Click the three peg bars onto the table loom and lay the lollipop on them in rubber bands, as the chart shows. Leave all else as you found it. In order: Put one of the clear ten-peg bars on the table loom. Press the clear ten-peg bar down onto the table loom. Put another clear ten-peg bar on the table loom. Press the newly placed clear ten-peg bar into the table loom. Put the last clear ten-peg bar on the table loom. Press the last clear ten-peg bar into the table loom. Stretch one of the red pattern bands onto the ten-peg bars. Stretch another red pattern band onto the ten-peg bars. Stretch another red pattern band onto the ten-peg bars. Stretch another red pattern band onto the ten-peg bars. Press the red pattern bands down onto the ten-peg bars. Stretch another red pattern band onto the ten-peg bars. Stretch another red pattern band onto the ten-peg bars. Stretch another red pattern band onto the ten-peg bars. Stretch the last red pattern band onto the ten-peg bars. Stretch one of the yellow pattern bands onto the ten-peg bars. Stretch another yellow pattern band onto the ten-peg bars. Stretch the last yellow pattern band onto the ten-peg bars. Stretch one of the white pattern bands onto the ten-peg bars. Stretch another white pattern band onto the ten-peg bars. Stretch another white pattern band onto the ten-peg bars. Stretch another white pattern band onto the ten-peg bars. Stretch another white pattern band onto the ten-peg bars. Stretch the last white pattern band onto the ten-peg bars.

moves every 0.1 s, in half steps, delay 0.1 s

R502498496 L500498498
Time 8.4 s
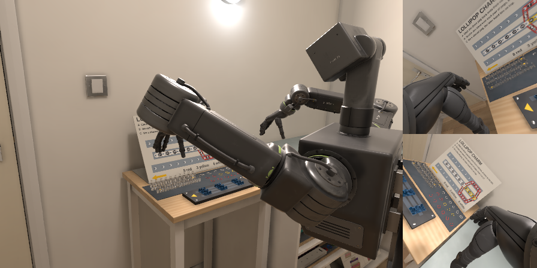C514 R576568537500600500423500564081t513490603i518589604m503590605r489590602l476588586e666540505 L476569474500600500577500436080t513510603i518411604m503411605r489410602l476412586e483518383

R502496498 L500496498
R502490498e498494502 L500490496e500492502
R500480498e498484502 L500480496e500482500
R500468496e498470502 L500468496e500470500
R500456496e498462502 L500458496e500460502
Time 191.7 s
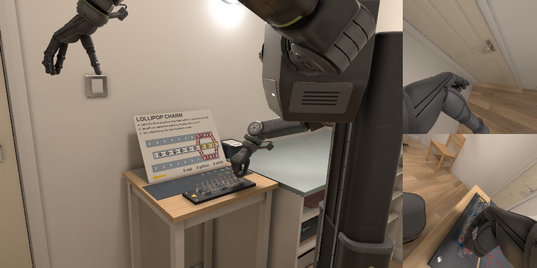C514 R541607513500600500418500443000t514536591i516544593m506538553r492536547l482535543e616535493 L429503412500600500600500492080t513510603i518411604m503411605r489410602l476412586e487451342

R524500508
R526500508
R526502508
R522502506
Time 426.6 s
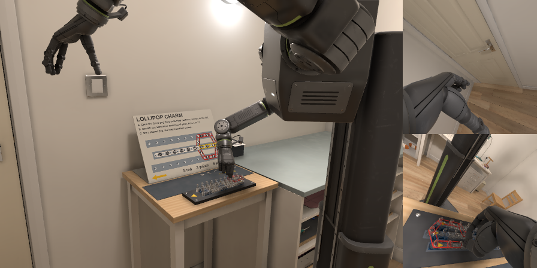C514 R528606510500600500508500400000t514535591i516544593m506538553r492536547l482535543e587525533 L429503412500600500600500492080t513510603i518411604m503411605r489410602l476412586e487451342

R500502502
R496502506
R496502508
R498500512e490492510
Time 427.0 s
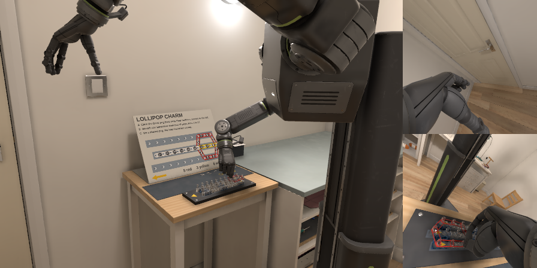C514 R529607511500600500508500400000t514535591i516544593m506538553r492536547l482535543e586525533 L429503412500600500600500492080t513510603i518411604m503411605r489410602l476412586e487451342

R500498516e488486514
R504498520e488480516
R506500524e490480514
R508500524e492486510
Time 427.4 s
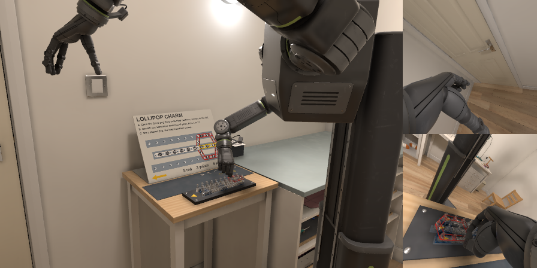C514 R528607514500600500508500400000t514535591i516544593m506538553r492536547l482535543e585523535 L429503412500600500600500492080t513510603i518411604m503411605r489410602l476412586e487451342

R508502524e496492506
R506502518
R502502514
R498500508
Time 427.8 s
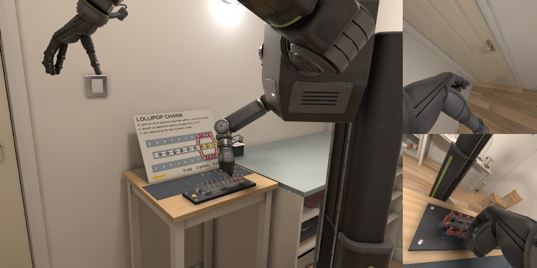C514 R529607518500600500508500400000t514535591i516544593m506538553r492536547l482535543e584521536 L429503412500600500600500492080t513510603i518411604m503411605r489410602l476412586e487451342

R494500504
R488500500
R484498498
R482496496500508500500
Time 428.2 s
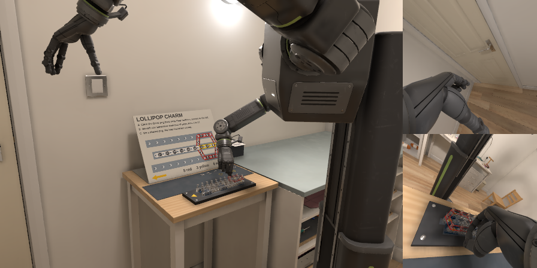C514 R528608519500600500508500400000t514535591i516544593m506538553r492536547l482535543e583522536 L429503412500600500600500492080t513510603i518411604m503411605r489410602l476412586e487451342

R484496496500516500500
R486494498500526502500
R490494498500530502500
R496496498500534502500
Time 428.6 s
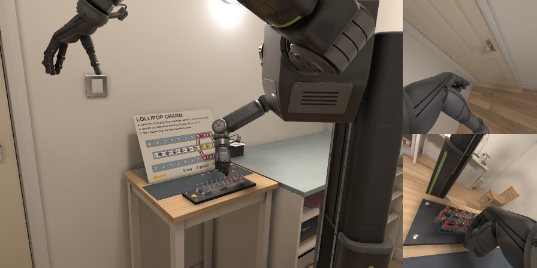C514 R525607518500600500501500400000t514535591i516544593m506538553r492536547l482535543e583523536 L429503412500600500600500492080t513510603i518411604m503411605r489410602l476412586e487451342

R502498496500534500500e532508481
R506502496500532500500
R508502496502528500500
R508504496502518500500
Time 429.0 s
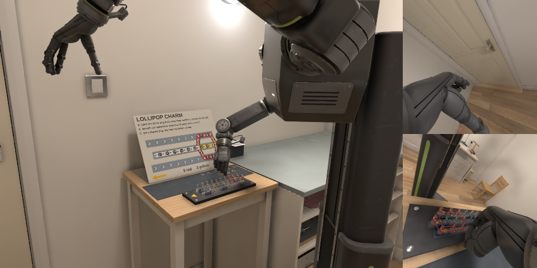C514 R525607518500600500482500402000t514535591i516544593m506538553r492536547l482535543e588524533 L429503412500600500600500492080t513510603i518411604m503411605r489410602l476412586e487451342

hold
R504502498
hold
hold
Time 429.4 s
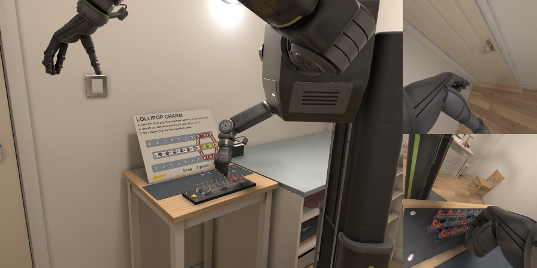C514 R526608518500600501474501403000t514535591i516544593m506538553r492536547l482535543e590524532 L429503412500600500600500492080t513510603i518411604m503411605r489410602l476412586e487451342

R502500498
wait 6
R502498496t501506496i501493495r500500501
R504498492t500500498i500499498m500499504r500500503l501498502
R504498488t500494499i499506499m499499505r500498507l501498505
R506496486t500491499i499509499m499499508r500499505l501498506
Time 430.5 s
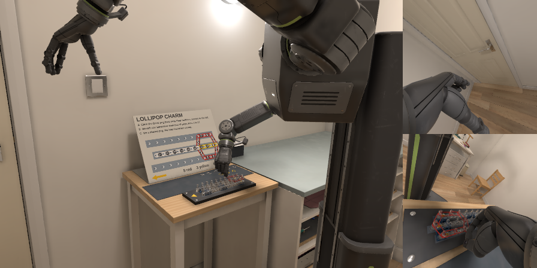C514 R526608517500600501474501403000t514535591i516544592m506537553r492536548l482535543e590524532 L429503412500600500600500492080t513510603i518411604m503411605r489410602l476412586e487451342

R508496486i499509500r500499502
R508494490i499507500m500500504r500500502l500500503
R510494492
R512492496m500500501l500500501
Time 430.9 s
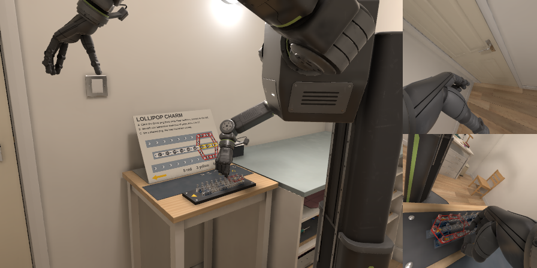C514 R527608516500600501474501403005t514527590i515553591m505536561r492534553l482533549e592524531 L429503412500600500600500492080t513510603i518411604m503411605r489410602l476412586e487451342

R514494498i500499500m500500501r500500502
R514492498i500497500
R510490498
R506482498
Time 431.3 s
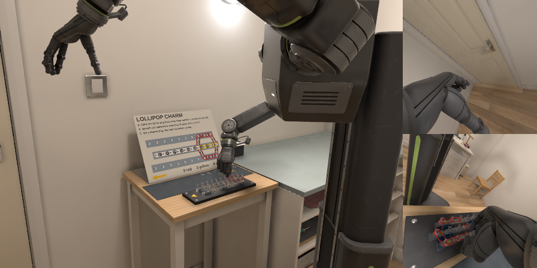C514 R529607515500600501474501403007t514526590i515554592m505536562r492534555l482533550e593523531 L429503412500600500600500492080t513510603i518411604m503411605r489410602l476412586e487451342

R502474498
R502468498
R502472498
R502478498
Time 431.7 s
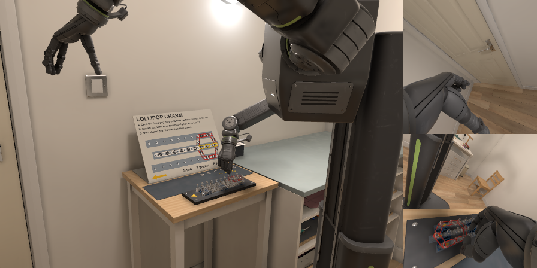C514 R529603515500600501474501403006t514526590i515553592m505536562r492534556l482533550e595520532 L429503412500600500600500492080t513510603i518411604m503411605r489410602l476412586e487451342

hold
hold
hold
hold
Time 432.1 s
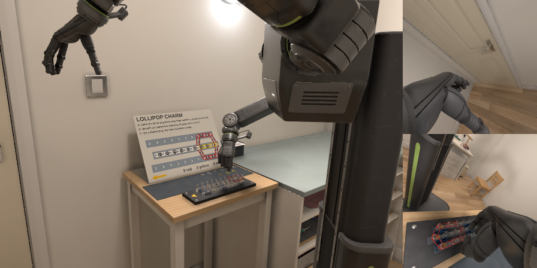C514 R529601515500600501474501403006t514526590i515553592m505536562r492534556l482533550e595519532 L429503412500600500600500492080t513510603i518411604m503411605r489410602l476412586e487451342

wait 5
Rt503502501i500502501m500500501
Rt520511502i498517507m500500512r500499503l500500501
Rt535526496i501544505m498525538r498507529l499500514
Rt537539484i505556495m497569537r494542545l494517533
Rt521546474i506550483m499586514r493579529l486553531
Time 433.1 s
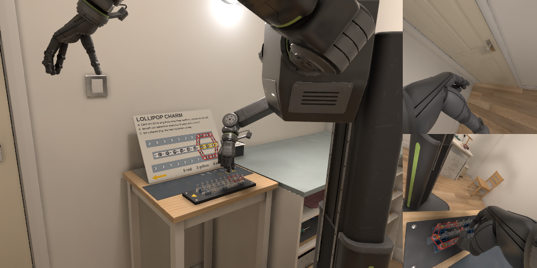C514 R529601515500600501474501403006t532535593i513569599m505537577r492533562l482532553e595519532 L429503412500600500600500492080t513510603i518411604m503411605r489410602l476412586e487451342

Rt500541473i507525487m501568490r493581500l484566511
Rt492526481i504509493m501532484r499553481
Rt495511491i503500500m500506495l496522489
Rt496498504i502493506m500480512r502497502l500504497
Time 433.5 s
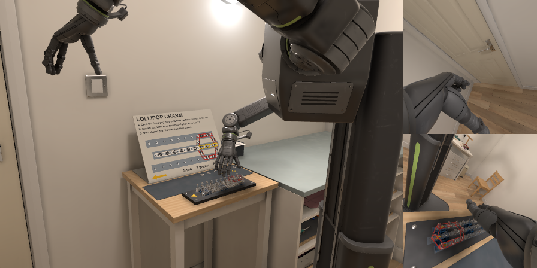C514 R529601515500600501474501403023t552584563i521617585m504623591r484616588l467593580e595519532 L429503412500600500600500492080t513510603i518411604m503411605r489410602l476412586e487451342

Rt494490512i503488510m500433511r503455518l502485508
Rt486485516i502479514m501414477r505418499l510448506
Rt480485513i502484510m501432455r506421465l514434479
Rt483488507m501471455r506453451l511451461
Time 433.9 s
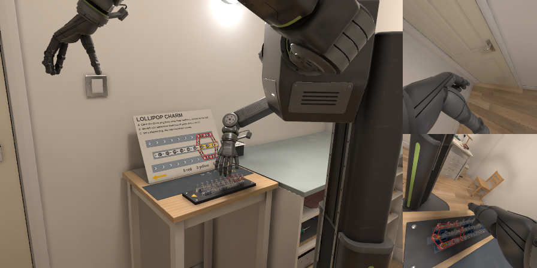C514 R529601515500600501474501403002t546580570i523609592m503582606r487596598l468590582e595519532 L429503412500600500600500492080t513510603i518411604m503411605r489410602l476412586e487451342

Rt489496500i500495503m500496479l507481464
Rt497497501i500496502m500500494l503499485
Rt500498500m500501495r500500495l501501496
R504498500500504500500r500501496l500501497
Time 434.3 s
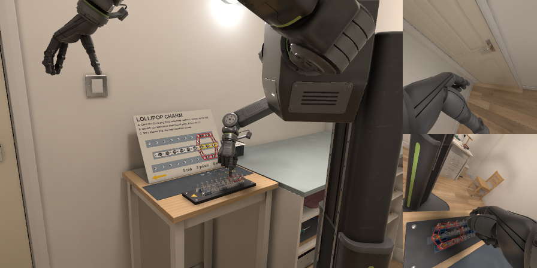C514 R529601515500600501474501403000t527568579i524594601m504533558r492531553l481531548e595519532 L429503412500600500600500492080t513510603i518411604m503411605r489410602l476412586e487451342

R508498504500508500500
R516498510502514498500m500500499
R526498516504524498500t499499500e538508469
R534500521506532496500e553518451
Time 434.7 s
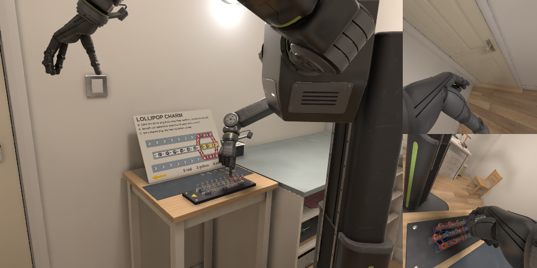C514 R530600516500600501470501405000t528566579i525592602m504534554r492532549l481532546e597519531 L429503412500600500600500492080t513510603i518411604m503411605r489410602l476412586e487451342

R540500525506540496500e563524437
R546500529508544494500e561524431
R548500531508546494500e559522427
R548498531508546494500e553522425
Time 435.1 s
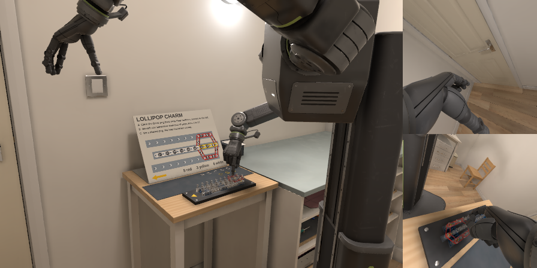C514 R536601520503600503451504413000t527565579i525592602m504534554r492532549l481532546e606522522 L429503412500600500600500492080t513510603i518411604m503411605r489410602l476412586e487451342

R546500531508546494500e545524423
R544500527508544494500e537526423
R540500525508540496500e529528428
R534500521506534496500e521524440
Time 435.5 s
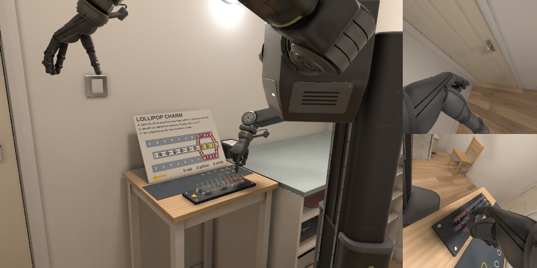C514 R543601525507600505433509427000t527565579i525592602m504534554r492532549l481532546e614526510 L429503412500600500600500492080t513510603i518411604m503411605r489410602l476412586e487451342

R528502516506526496500e513516458
R520508512504518498500
R512514506
R506518502502504500500
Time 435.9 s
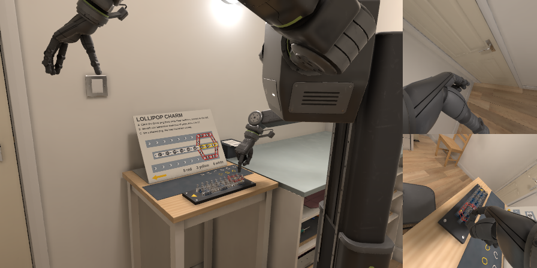C514 R549601529511599507420513442000t527565579i525592602m504534554r492532549l481532546e617529501 L429503412500600500600500492080t513510603i518411604m503411605r489410602l476412586e487451342

R502518500
R502516500
R502516498
R502512498
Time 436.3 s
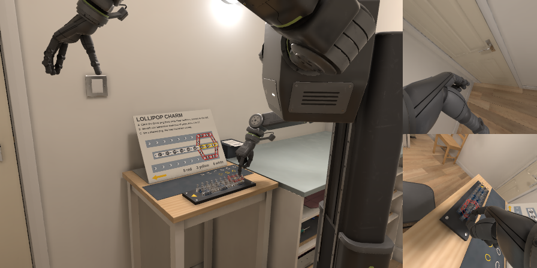C514 R549604530511599508418513444000t527565579i525592602m504534554r492532549l481532546e616530501 L429503412500600500600500492080t513510603i518411604m503411605r489410602l476412586e487451342

hold
hold
hold
R502494498
R502484498
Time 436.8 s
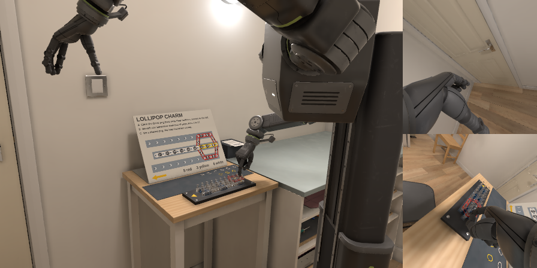C514 R549606530511599508419513444000t527565579i524592602m504534554r492532549l481532546e616531500 L429503412500600500600500492080t513510603i518411604m503411605r489410602l476412586e487451342

R500474498i499500500
R498470496
R492474492
R482482486
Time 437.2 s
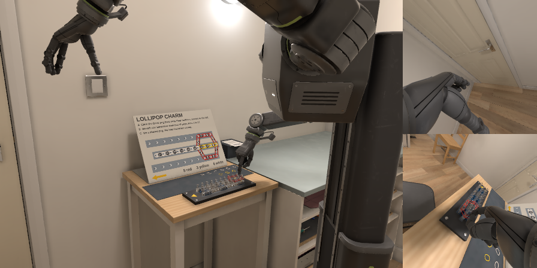C514 R549603530511599508419513444000t527565579i524592602m504534554r492532549l481532546e617530501 L429503412500600500600500492080t513510603i518411604m503411605r489410602l476412586e487451342

R468490477i501500500
R456496469
R451498465
R458500469
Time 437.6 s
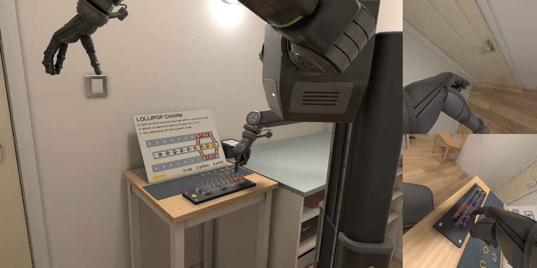C514 R544601527511599508419514444000t527565579i524592602m504534554r492532549l481532546e616530501 L429503412500600500600500492080t513510603i518411604m503411605r489410602l476412586e487451342

R470504476
R484512484
R492518490
R498518496
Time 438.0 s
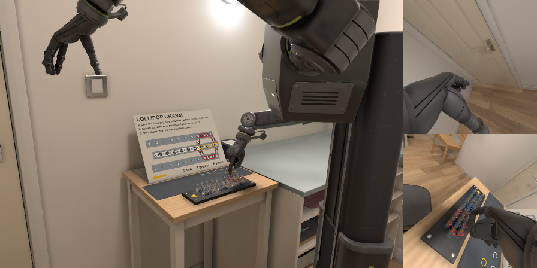C514 R538601523511599508419514444000t527565579i525592602m504534554r492532549l481532546e613533502 L429503412500600500600500492080t513510603i518411604m503411605r489410602l476412586e487451342

R500518498
R502516500
R502516498
R502516498
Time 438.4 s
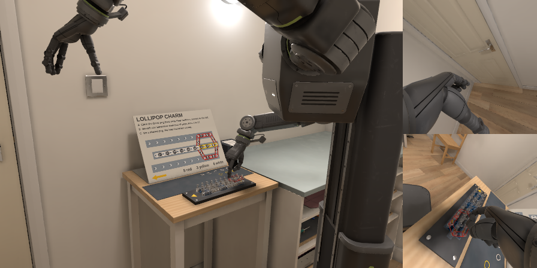C514 R538605522511599508419513444000t527565579i524592602m504534554r492532549l481532546e612535502 L429503412500600500600500492080t513510603i518411604m503411605r489410602l476412586e487451342

R502512498
hold
hold
hold
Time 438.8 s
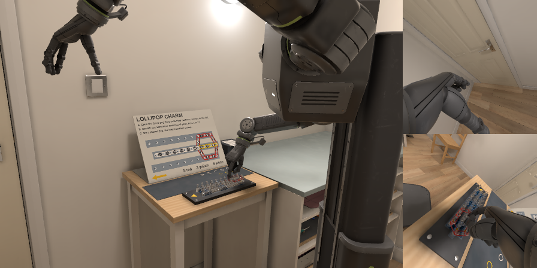C514 R538607522511599507419513444000t527565579i524592602m504534554r492532549l481532546e612535502 L429503412500600500600500492080t513510603i518411604m503411605r489410602l476412586e487451342

R502496498
R502486498
R502472498
R502458498
R502456500i500501500
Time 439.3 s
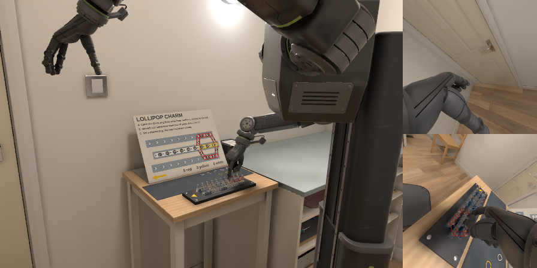C514 R538605522511599508418513444000t527565579i524592602m504534554r492532549l481532546e612535502 L429503412500600500600500492080t513510603i518411604m503411605r489410602l476412586e487451342

R502462498
R502474500
Ri500499500
hold
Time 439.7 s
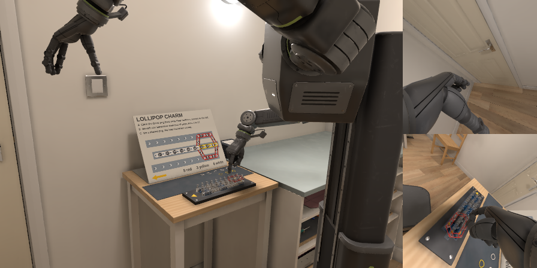C514 R538599522511599508419514444000t527565579i524593602m504534554r492532549l481532546e614532503 L429503412500600500600500492080t513510603i518411604m503411605r489410602l476412586e487451342

R500498498
hold
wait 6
Rt500499502i499500500
Rt499487513i496500501m500500501r500500501
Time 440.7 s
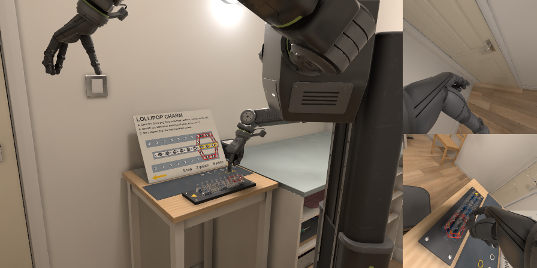C514 R538598522511599508419513444000t527565579i524592602m504534554r492532549l481532546e614532503 L429503412500600500600500492080t513510603i518411604m503411605r489410602l476412586e487451342

Rt495463526i492499502m501501504r500501502l501500501
Rt490439524i491497502m501500505r500501504l501500502
Rt488438513i493497501m501502507r500501504l501500504
Rt489455501m500502506l501500502
